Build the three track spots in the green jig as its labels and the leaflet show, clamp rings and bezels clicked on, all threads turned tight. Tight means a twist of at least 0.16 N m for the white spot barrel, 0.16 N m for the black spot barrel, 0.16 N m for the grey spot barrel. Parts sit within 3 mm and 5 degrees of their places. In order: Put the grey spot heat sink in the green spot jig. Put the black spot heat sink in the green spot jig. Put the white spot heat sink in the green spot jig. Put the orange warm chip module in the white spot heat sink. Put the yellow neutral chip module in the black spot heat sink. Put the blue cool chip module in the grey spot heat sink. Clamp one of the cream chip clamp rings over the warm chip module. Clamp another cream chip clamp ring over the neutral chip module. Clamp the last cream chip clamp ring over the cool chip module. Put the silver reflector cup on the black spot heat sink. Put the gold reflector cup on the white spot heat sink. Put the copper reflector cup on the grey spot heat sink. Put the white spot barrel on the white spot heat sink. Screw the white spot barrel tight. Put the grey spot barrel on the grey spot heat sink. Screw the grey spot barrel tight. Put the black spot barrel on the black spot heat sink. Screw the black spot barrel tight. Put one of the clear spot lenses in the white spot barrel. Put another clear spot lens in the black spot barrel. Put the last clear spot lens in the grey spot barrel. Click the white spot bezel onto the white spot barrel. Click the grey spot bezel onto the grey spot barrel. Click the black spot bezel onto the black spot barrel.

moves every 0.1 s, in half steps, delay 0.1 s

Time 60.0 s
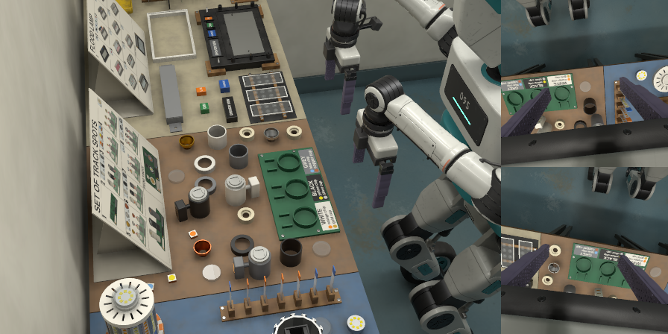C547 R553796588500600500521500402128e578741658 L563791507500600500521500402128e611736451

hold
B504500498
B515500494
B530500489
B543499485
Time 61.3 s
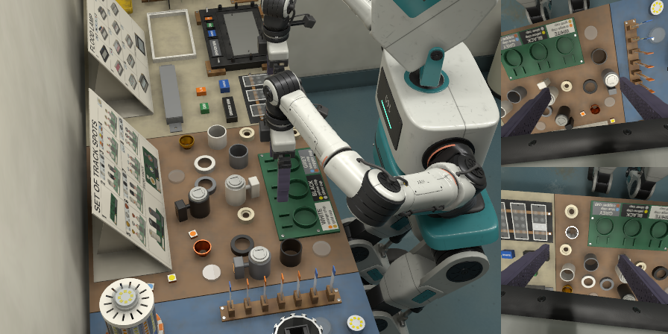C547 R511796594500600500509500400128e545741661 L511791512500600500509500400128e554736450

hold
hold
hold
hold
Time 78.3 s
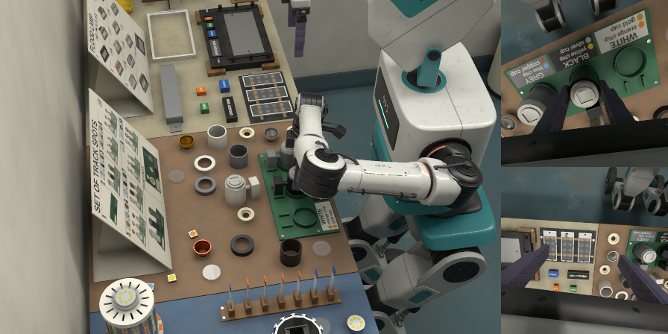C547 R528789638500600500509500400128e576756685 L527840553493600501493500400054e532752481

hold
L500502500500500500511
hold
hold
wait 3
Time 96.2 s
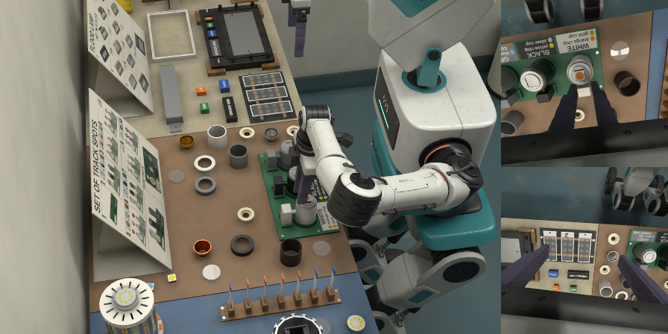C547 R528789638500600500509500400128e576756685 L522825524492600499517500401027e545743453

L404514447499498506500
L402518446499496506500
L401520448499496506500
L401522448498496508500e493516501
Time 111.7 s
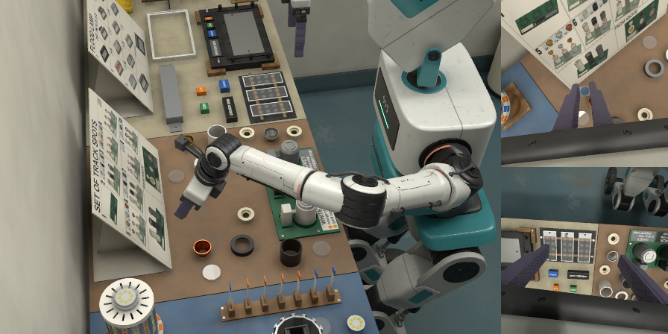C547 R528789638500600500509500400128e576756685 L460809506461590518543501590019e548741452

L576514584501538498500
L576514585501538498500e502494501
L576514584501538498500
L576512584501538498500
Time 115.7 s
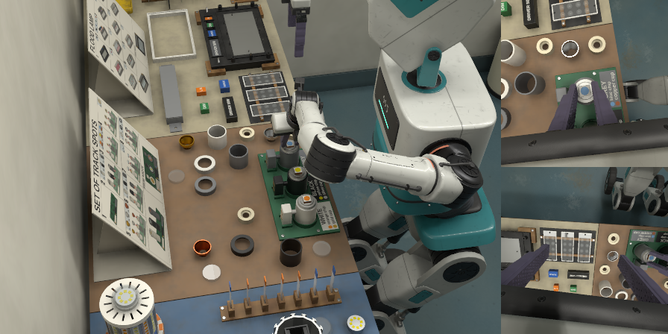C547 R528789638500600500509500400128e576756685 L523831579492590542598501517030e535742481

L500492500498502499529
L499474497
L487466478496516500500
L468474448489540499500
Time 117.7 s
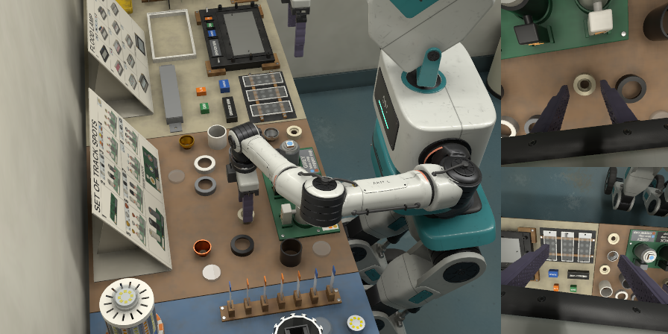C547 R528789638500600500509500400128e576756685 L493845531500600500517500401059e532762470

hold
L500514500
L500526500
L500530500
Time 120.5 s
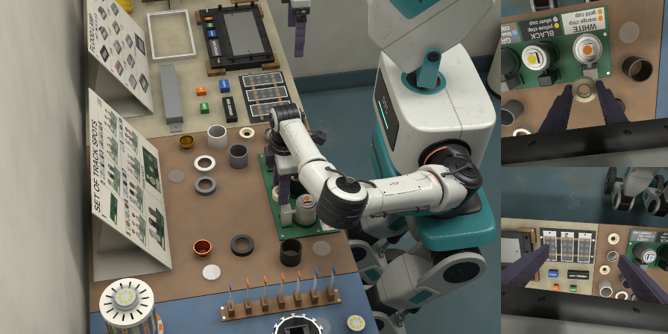C547 R528789638500600500509500400128e576756685 L518827530499600501517501402044e540749458

L563500496
L530524499
L509522500
hold
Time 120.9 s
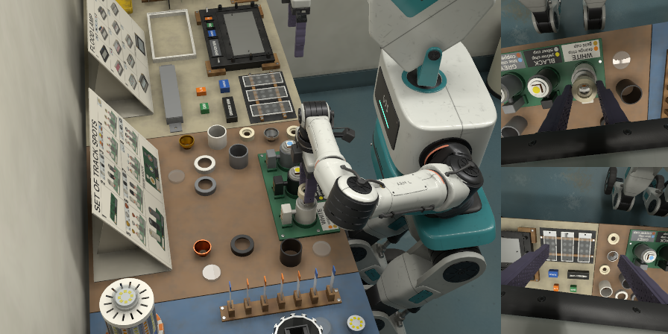C547 R528789638500600500509500400128e576756685 L532826529500600500517500402044e543746455

hold
hold
L499512502
L499522502
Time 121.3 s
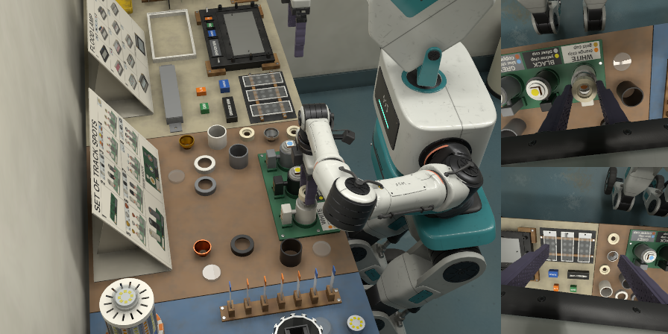C547 R528789638500600500509500400128e576756685 L532827529500600500517500402044e543746455

L500522500
L500518500
L500518500
L500516500
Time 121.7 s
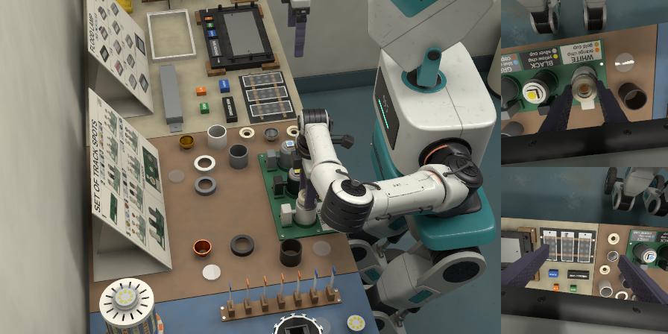C547 R528789638500600500509500400128e576756685 L532831529500600500517500402044e541748456

L500518500
L500524500
hold
hold
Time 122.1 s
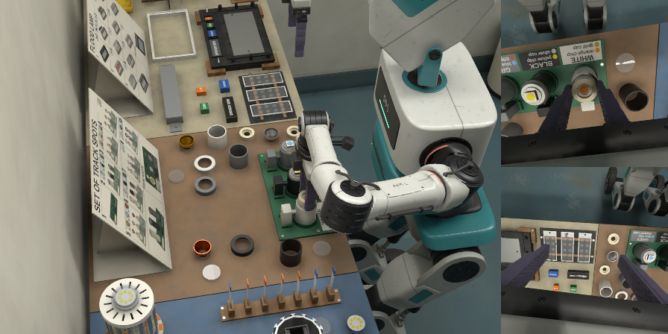C547 R528789638500600500509500400128e576756685 L532832529499600500517500402045e541749456

L500510500
L500502500
L500496500
L500492500
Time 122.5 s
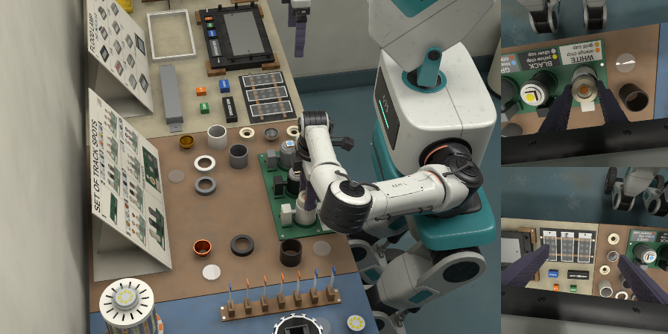C547 R528789638500600500509500400128e576756685 L532833529500600500517500402044e541749456

L500490500
hold
hold
hold
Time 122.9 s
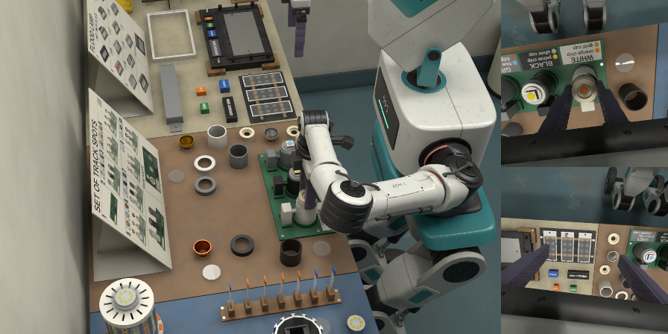C547 R528789638500600500509500400128e576756685 L532831529500600500517500402044e541749456

R488510489500500500460 L500504500
R472522475500500500460 L500508500500500500511
R456534459500498500460
R441544448500496500500 L500498500
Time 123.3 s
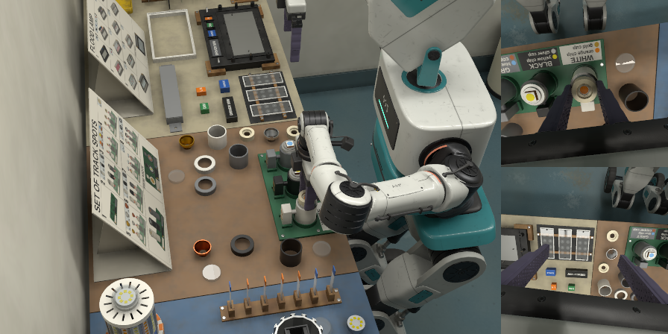C547 R524792635500600500509500400128e574754684 L532832529500600500517500402044e541749456

R433550441499494502500 L500480500
R431554438499494502460 L500462496e513476496
R432558439499496502470e440476458 L503448468
R435562442499496502500e441482457 L510442436500502500500
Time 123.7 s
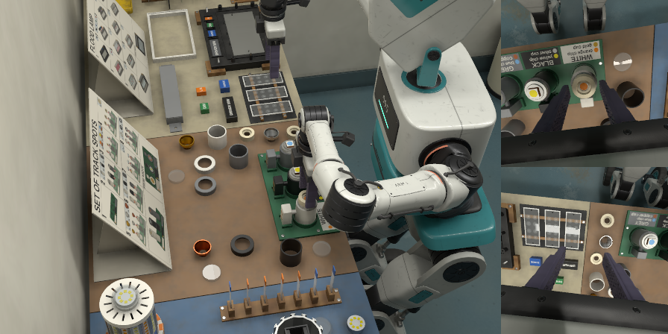C547 R510803622501600501513501401059e562748677 L532827528500600500517500401055e542747455

R441570448498494504500e444496460 L514444415500504500500
R449582454 L515450409
R458592463499498502500 L514454406498502499500
R467598472499498502500 L516456403498504499500
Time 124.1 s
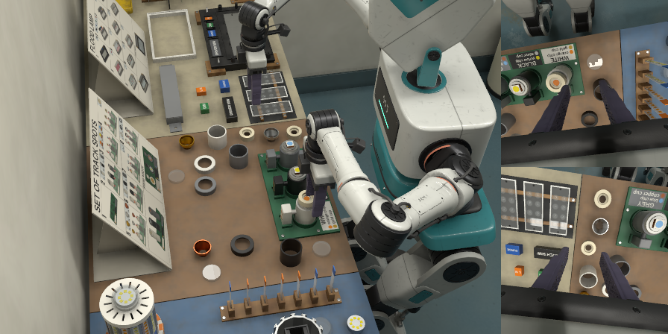C547 R498820611501600501516500401058e549746668 L535815510499600501516501401055e556744439

R478598482 L516456403498504499500
R488594489e479528489 L516456403498504499500e581518447
R496576496499498502500 L514458402496504498500
R498552499 L514458402496504498500
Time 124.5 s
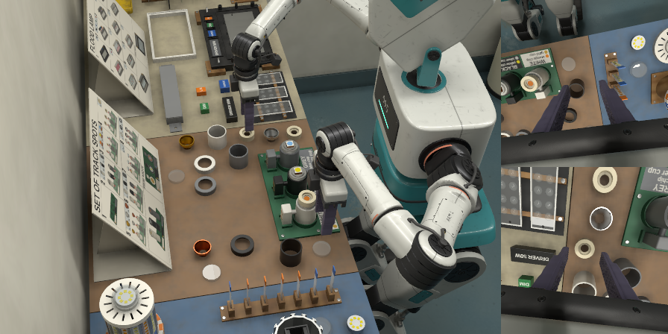C547 R494840608501600501517501401058e541753663 L538805489499600501512501401055e574749425

R500526500 L516456403498504499500
L516456403498504499500
R500500500 L515458404
L512460410496502498500e547514488
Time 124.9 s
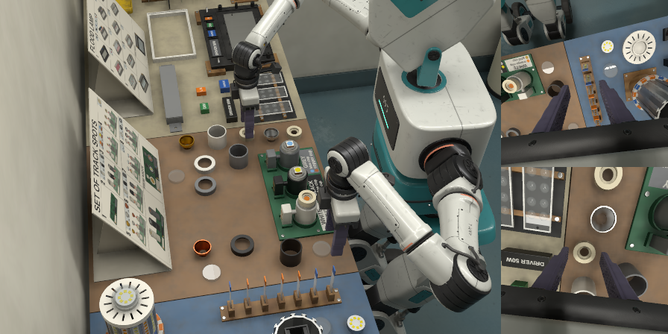C547 R494845608500600500517500402058e540755663 L542795465499600501509501400055e592757417

L509468429e541496494
L507478452498502499500e534484499
L504490475
hold
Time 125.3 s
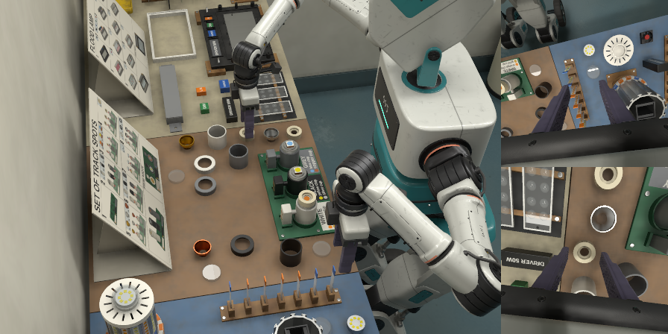C547 R494845608500600500517500402058e540755663 L543790455499600501508501400055e598757416

hold
hold
R500514500
R500526500
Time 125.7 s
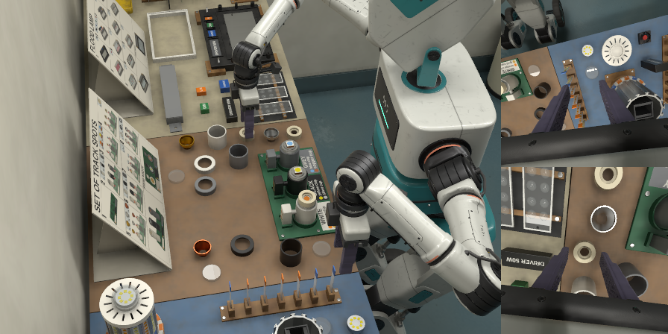C547 R494845608500600500517500402058e540755663 L544790454500600500508501400055e599756416

R500530500
R500526500
R500518500
R499510502
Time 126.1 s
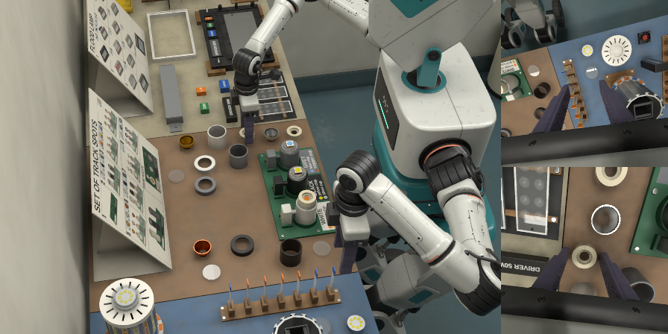C547 R494851608500600500517500402058e538758662 L544790454500600500508500400055e599756416

R500504500
hold
R500500500500500500476
hold
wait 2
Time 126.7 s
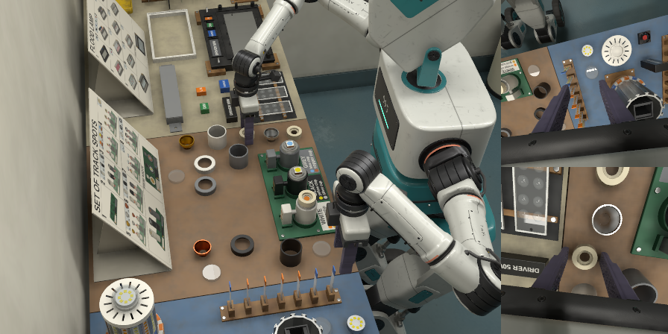C547 R494852608500600500517500402058e538758662 L543790454500600500508500400055e599756416

hold
hold
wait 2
R501480498
R503456495
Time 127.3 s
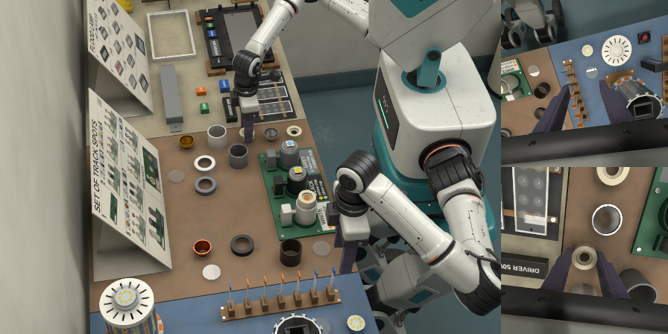C547 R494852608500600500517500401043e539758662 L543790454500600500508500400055e599756416

R513432480e509468500
R524420461e506458492
R537426440500500500500e497458479
R547440425e489462470
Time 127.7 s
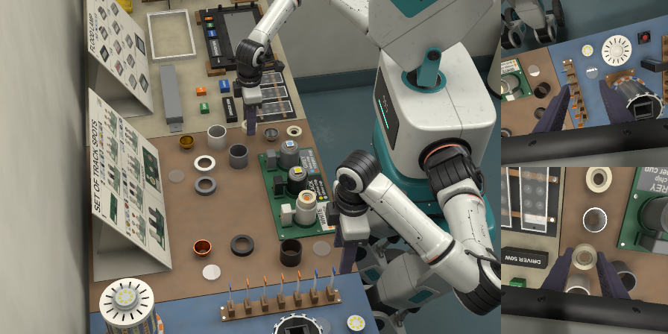C547 R497839603499600500517500401043e540752662 L543790454500600500508500400055e599756416

R551454416e481462457
R554466411
R556472407
R558476408
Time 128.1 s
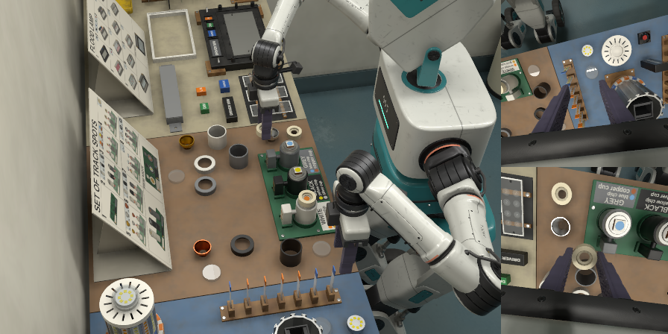C547 R508828586499600501517501401043e536744653 L544790454500600500508500400055e599756416

R558478408e478470433
R558480408e482470426
R555486409e483474422
R551496418e484484425
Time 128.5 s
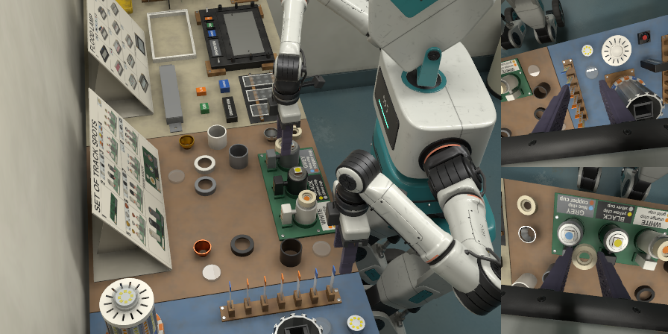C547 R520823566499600501517501401043e531737637 L543790454500600500508500400055e599756416

R534512446e488496449
R514528476e490508475 L500500500
R504522493
R500508500
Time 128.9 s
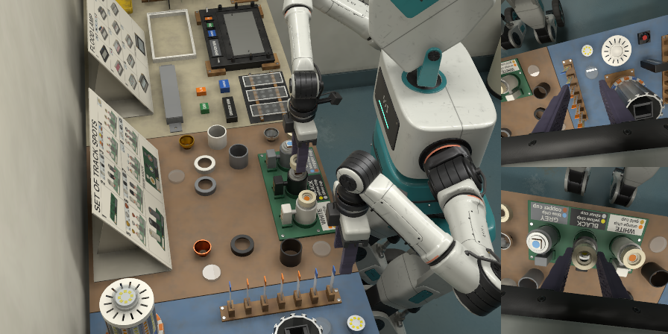C547 R528826554500600500517500401043e528736625 L543790454500600500508500400055e599756416

hold
hold
R500512500
R500522500
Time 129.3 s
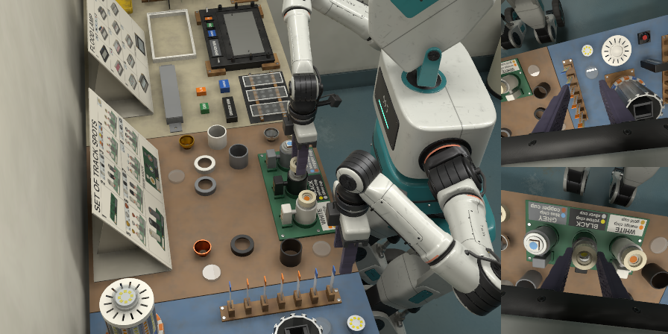C547 R528827554500600500517500401043e528736625 L543790454500600500508500400055e599756416

R500522500
R499518502
R500518500
R500518500
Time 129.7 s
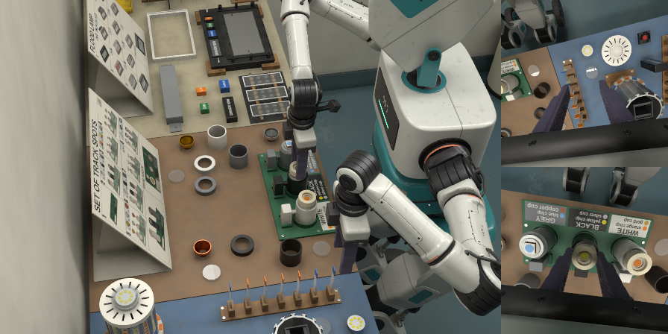C547 R528831554500600500517500401043e527738624 L544790454500600500508500400055e599756416

R500518500
R500524500
hold
hold
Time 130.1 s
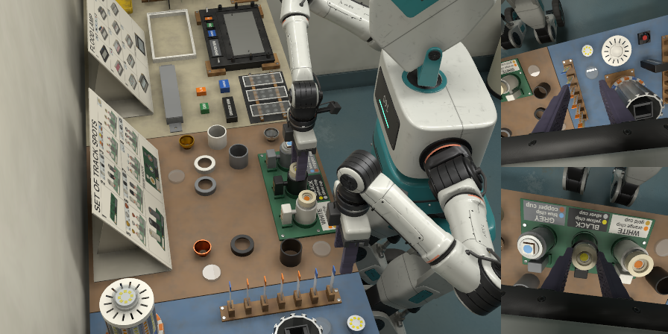C547 R528833554499600500517500402043e527739624 L544790454500600500508500400055e599756416

R500508500
R500500500
R500494500
R500490500
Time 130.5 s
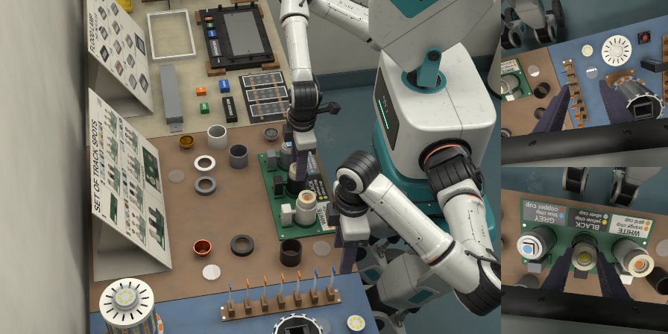C547 R528832554500600500517500401043e527739624 L543790454500600500508500400055e599756416

R500490500
hold
hold
hold
R500504500
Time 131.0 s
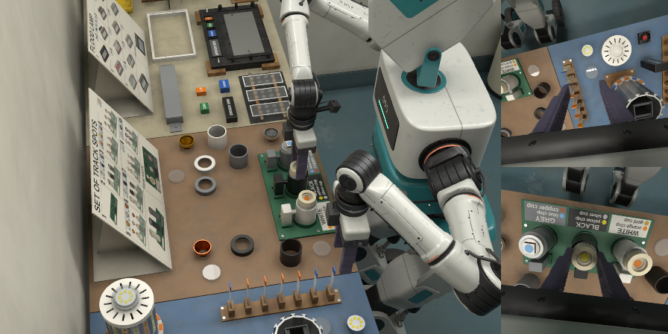C547 R528831554500600500517500401043e527739624 L543790454500600500508500400055e599756416

R500508500500500500511
R500506500
hold
hold
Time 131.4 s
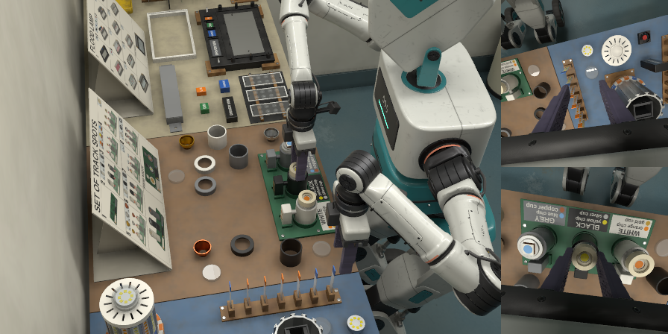C547 R528832554500600500517500401043e527739624 L543790454500600500508500400055e599756416

hold
hold
R500498500
R500482500
R500464504500500500504
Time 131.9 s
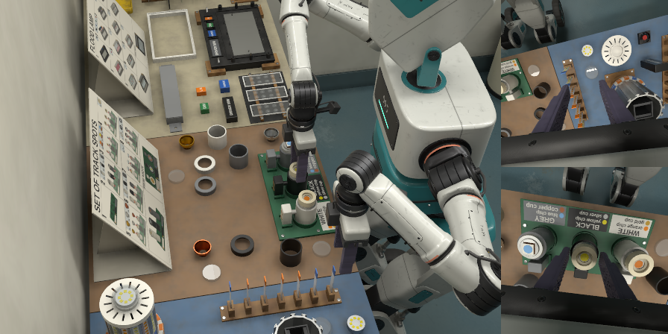C547 R528832554500600500517500401054e527739625 L543790454500600500508500400055e599756416

R500456531e520476539
R502456562e530480569
R503472587e534494591
R501492599e537508600
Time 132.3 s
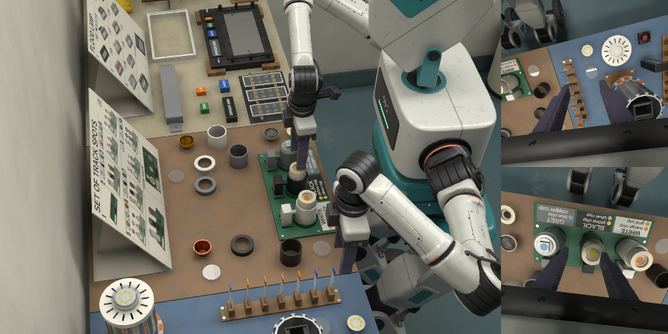C547 R528823563500600500517500401058e533736638 L544790454500600500508501400055e599756416

R501504604e543518600
R503510605e549526599
R502516602e553534594
R502524602e558540588
